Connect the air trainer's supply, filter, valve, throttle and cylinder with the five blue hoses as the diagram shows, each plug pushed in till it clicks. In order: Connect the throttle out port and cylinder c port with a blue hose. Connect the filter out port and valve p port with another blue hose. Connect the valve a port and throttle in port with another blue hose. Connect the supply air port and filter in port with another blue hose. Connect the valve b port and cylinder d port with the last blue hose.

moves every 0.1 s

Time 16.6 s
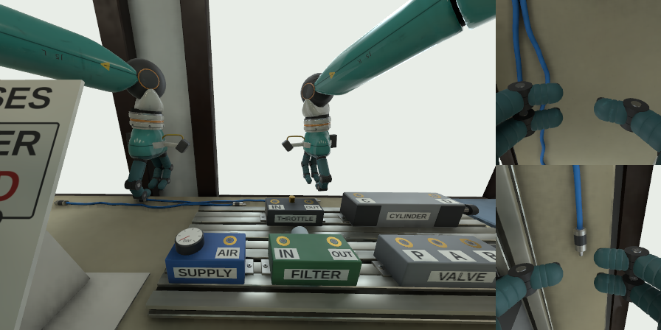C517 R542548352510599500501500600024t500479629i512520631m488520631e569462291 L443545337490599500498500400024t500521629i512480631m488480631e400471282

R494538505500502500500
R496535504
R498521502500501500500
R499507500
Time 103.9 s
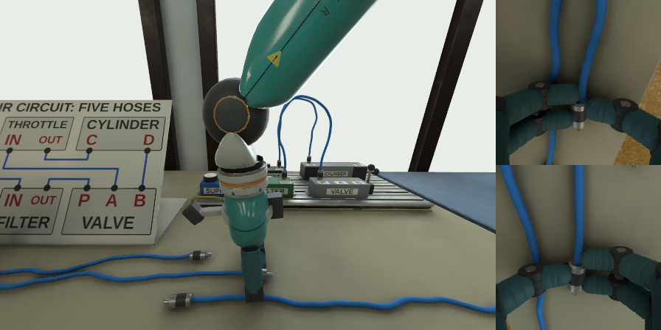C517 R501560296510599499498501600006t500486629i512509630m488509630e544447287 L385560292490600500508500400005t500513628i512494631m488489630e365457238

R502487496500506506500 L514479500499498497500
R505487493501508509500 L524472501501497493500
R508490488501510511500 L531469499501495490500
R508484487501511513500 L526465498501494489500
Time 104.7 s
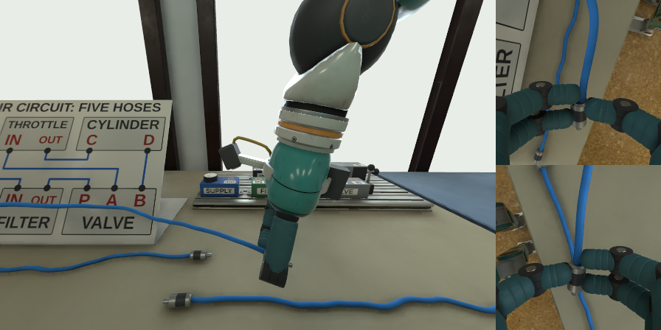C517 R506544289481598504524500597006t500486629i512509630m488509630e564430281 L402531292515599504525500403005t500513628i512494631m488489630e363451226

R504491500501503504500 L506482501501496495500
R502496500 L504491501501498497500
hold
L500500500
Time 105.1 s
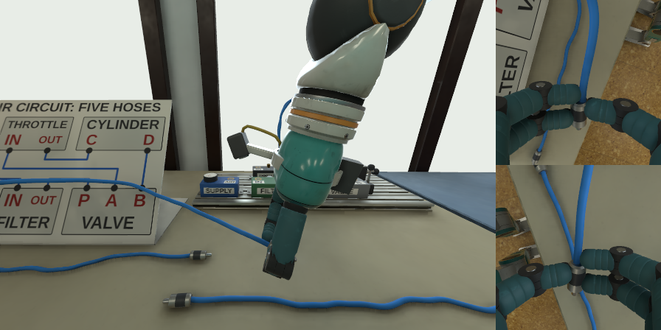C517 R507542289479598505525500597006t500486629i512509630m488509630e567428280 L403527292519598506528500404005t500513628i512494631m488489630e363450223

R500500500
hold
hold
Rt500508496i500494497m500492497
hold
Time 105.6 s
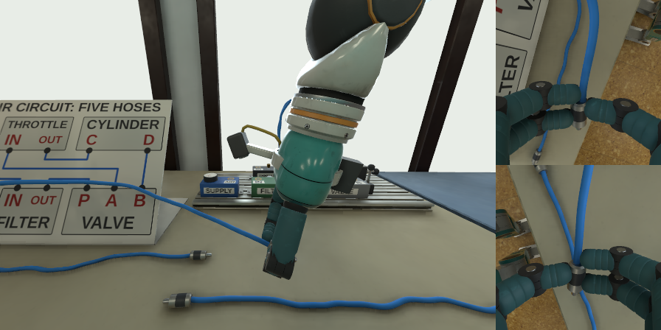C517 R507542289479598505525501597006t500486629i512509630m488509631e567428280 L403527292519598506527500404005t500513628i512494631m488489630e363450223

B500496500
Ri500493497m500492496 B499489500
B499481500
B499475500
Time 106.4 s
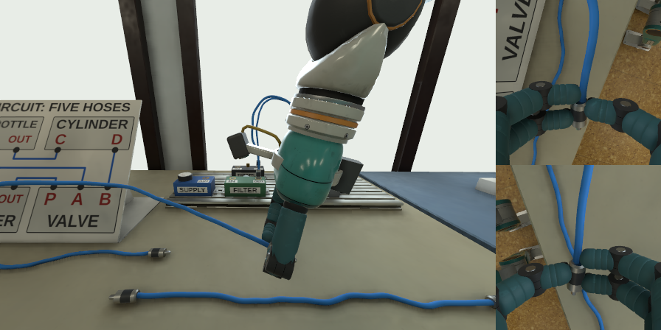C517 R507542289479598505525501597006t500486629i512509631m488509631e567428280 L403528292519598506527500404005t500513628i512494631m488489630e363450223

B499472501
B499477500
B499483500
B499489500
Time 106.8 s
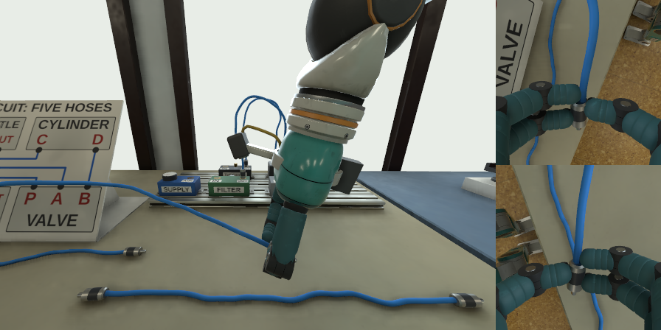C517 R507542289479598505525501597006t500486629i512509631m488509631e566428280 L403527292518598506527500404005t500513628i512494631m488489630e362450223

hold
hold
hold
hold
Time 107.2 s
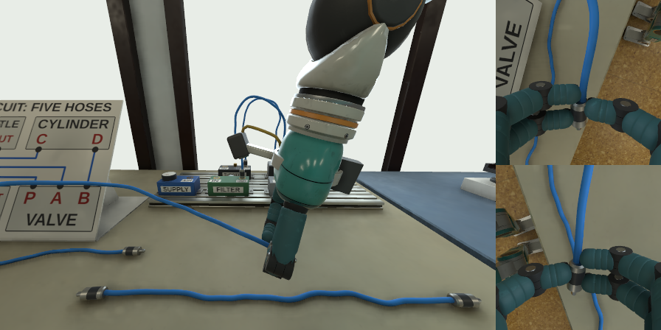C517 R507542289479598505525501597006t500486629i512509631m488509631e567428280 L403528292519598506527500404005t500513628i512494631m488489630e363450223

hold
hold
hold
hold
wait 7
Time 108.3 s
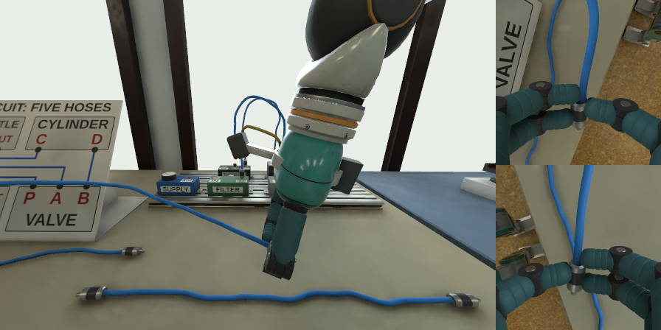C517 R507542289479598505525501597006t500486629i512509631m488509631e567428280 L403527292519598506527500404005t500513628i512494631m488489630e363450223

R502486502501501503500 L504500501500499499500
R506473505502503506500 L509499504501498497500
R512469511503504510500 L520495508502497493500
R516472516504504515500 L529492511503496489500
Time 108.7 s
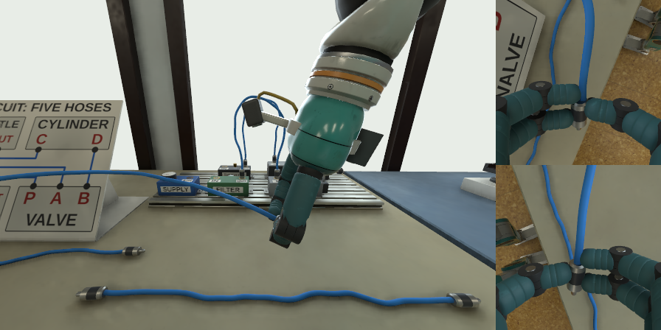C517 R509533292471595509529500596006t500486629i512509631m488509631e578425275 L408527294524597508530500405005t500513628i512494631m488489630e363450224

R517478521506504517500e557511482 L533489515504496488500
R517485522506504517500e554521484 L534488517505496487500
R517490522506504517500 L534488518505496486500
R517492523507504517500 L534487519505496487500
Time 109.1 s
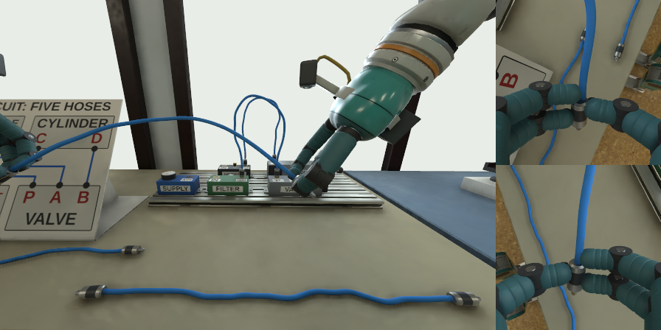C517 R515525302448583519535501594006t500486629i512509631m488509631e601432267 L423521302541590516536500407005t500513628i512494631m488489630e364450229

R516493524507505516500 L534487522505495487500
R516495524507506516500 L534489524506495487500
R516495525508506516500 L534490527506495487500
R515496525508507515500e532544483 L533490530506495487500e507500523
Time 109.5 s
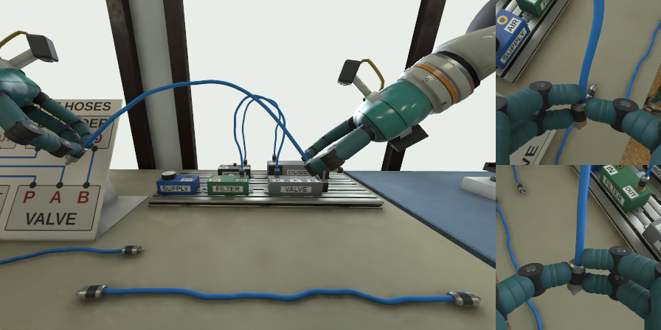C517 R521522313431565532543500590006t500486629i512509631m488509631e614441261 L439515313556578527543500410005t500513628i512494631m488489630e365451237

R513497524507508513500e530550484 L530492531506494489500e509501523
R513498522507508512500t500509495i500493496m500491496e523546486 L527494531506494490500
R509498520507508511500t500511494i500491495m500490495e518545488 L524497529505494491500
R507498519506508509500e514546488 L521496530505494491500
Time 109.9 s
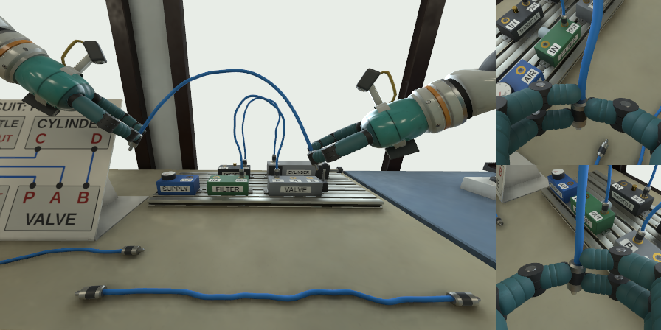C517 R525520322425550544551500586006t500486629i512509631m488509631e625462256 L450513326564568537550500413005t500513629i512494631m488489630e369453247

R508499519505508508500t500512493i500490494m500489494e510545489 L520498530505494492500
R507499520506509508500e505550491 L521500534506493492500
R505501523507511508500e502559491 L523503541507491491500
R505501526507513507500e495566491 L523503546507489490500
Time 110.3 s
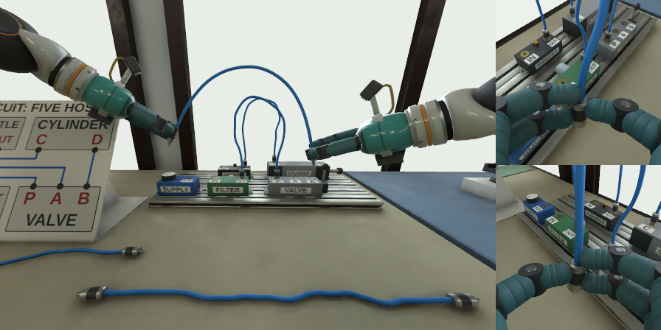C517 R528520332428535560564500577006t500486629i512509631m488509631e627484252 L460513343567554551560500420005t500513629i512494631m488489630e376456259

R504501526507515506500e488569491 L522504548508488490500
R503503525506515506500e479570492 L520507548509488490500
R502505525506515505500e470569493 L519510549509487491500
R500505523506515504500e463564493 L516510547509487492500
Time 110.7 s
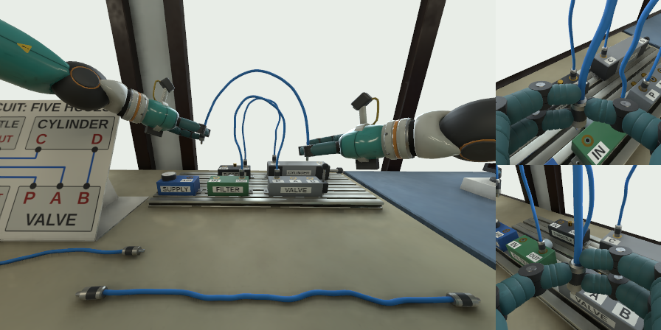C517 R530520344440523577579500561006t500486629i512509631m488509631e619512249 L470515365563537568573499432005t500513629i512494631m488489630e390458275

R498507521505515503500e457560493 L513511542509488494500
R496507518504514502500e444562490 L510515537507489495500
R494507514504512502500e430562485 L508514530506491496500
R494508512503510501500e419555481 L506513523505493497500
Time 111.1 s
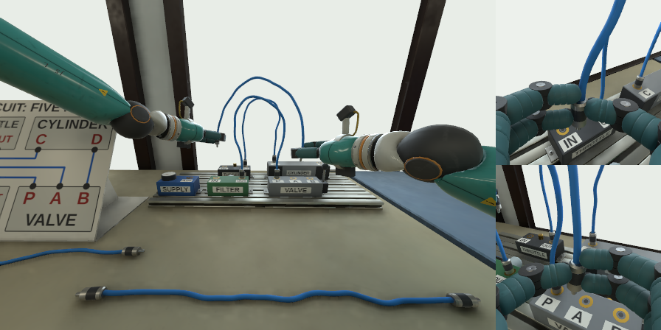C517 R530522353455516588589500545006t500486629i512509631m488509631e596539244 L474520380555525579582500443005t500513628i512494631m488489630e405465285

R494508510503508501500e410544481 L505513520504494498500
R493508509503508501500e403530482 L504512519503494498500
R492509509503509500500e398515484 L503515516502495498500
R492509507503508500500e411501487 L502516513502496499500
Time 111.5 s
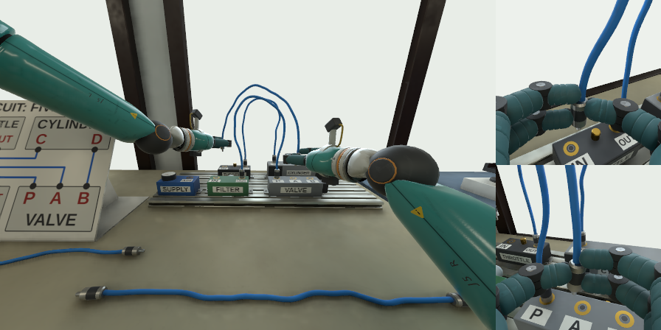C517 R530527358470511595595500530006t500486629i512509631m488509631e556552236 L477526390549518586587500451005t500513628i512494631m488489630e413473288

R492508504502506500500e439494491 L502517510501496500500
R495502502t500511494i500492495m500490495e471495496 L502509506
R498499501501501500500t500509495i500492496m500491495 L501503502
Ri500493496
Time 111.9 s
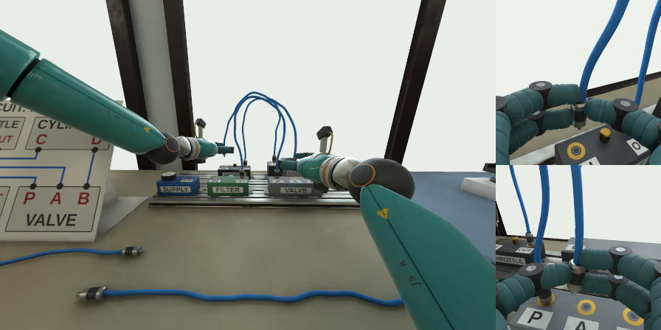C517 R529530359475510596597500525006t500486629i512509631m488509631e540551233 L477530393546517587589500454005t500513628i512494631m488489630e417478289

hold
Rm500492496
hold
R499499500 L499500500
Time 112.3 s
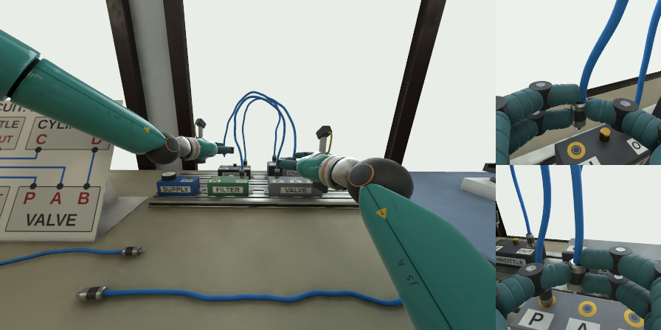C517 R528529359475509596597500525006t500486629i512509631m488509631e540551233 L477530393546517587589500454005t500513628i512494631m488489630e417478289

R499498500
hold
hold
hold
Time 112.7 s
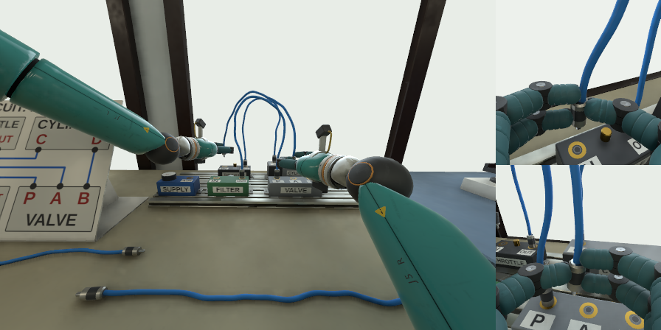C517 R528529359475509596597500525006t500486629i512509631m488509631e540550233 L477530393546517587589500454005t500513628i512494631m488489630e417478289

hold
hold
hold
hold
hold
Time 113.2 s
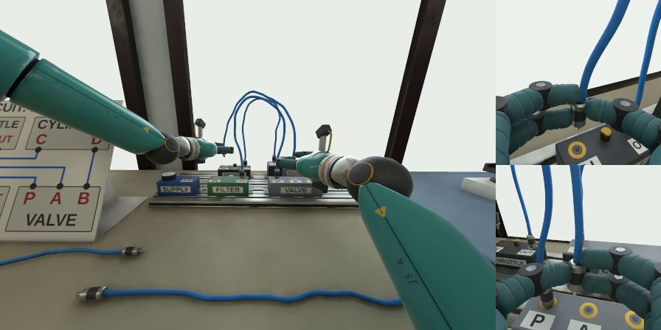C517 R528529359475509596597500525006t500486629i512509631m488509631e540550233 L477530393546517587589500454005t500513628i512494631m488489631e417478289

hold
hold
hold
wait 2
L500500501
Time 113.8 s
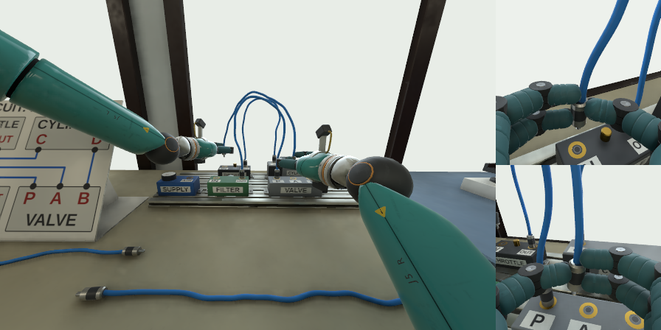C517 R528529359475509596597500525006t500486629i512509631m488509631e540550233 L477530393546517587589500454005t500513628i512494631m488489631e417478289

hold
hold
hold
hold
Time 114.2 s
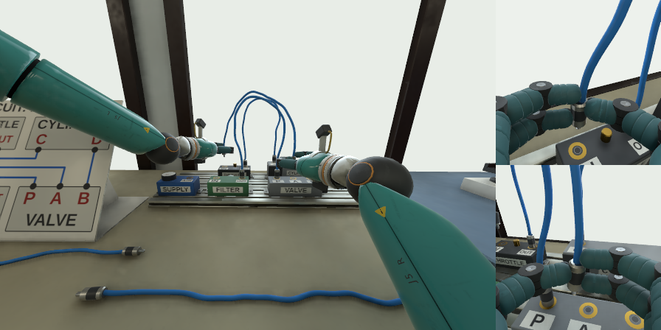C517 R528529359475509596597500525006t500486629i512509631m488509631e540550233 L477530393546517587589500454005t500513628i512494631m488489631e417478289

hold
hold
hold
hold
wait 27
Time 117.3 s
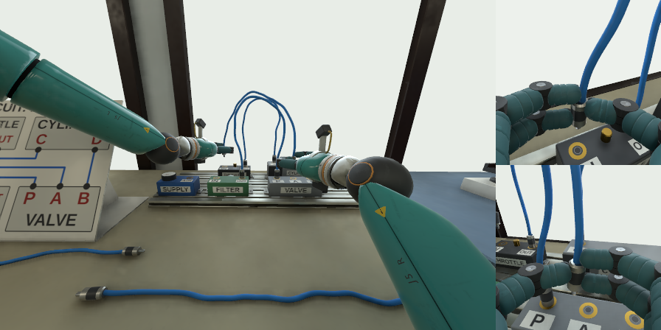C517 R528529359475509596597500525006t500486629i512509631m488509631e540550233 L477530393546517587589500454005t500513628i512494630m488489631e417478289

hold
R504508501501500496500 L499507497
R507516502502500492500 L498515494
R505516502502500491500 L499516495500500501500
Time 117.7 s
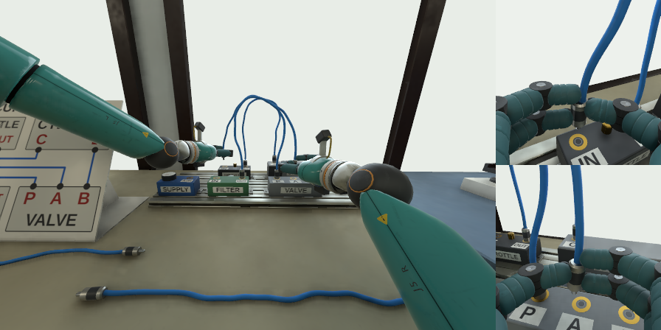C517 R530532360476509597597494525006t500486629i512509631m488509631e543551233 L477534392546517587589500454005t500513628i512494630m488489631e417480289

R502510502502500492500 L500510499
R500508502501500495500 L500508501
R500507503 L501507503
R499505503 L502504504
